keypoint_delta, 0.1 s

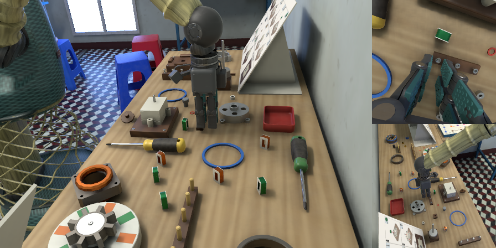R 23 393 683, -1 100 0, 19 0 98, 17. Camera 423, -4 51 86, 100 8 0

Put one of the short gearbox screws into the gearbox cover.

R500503500501499499501499499
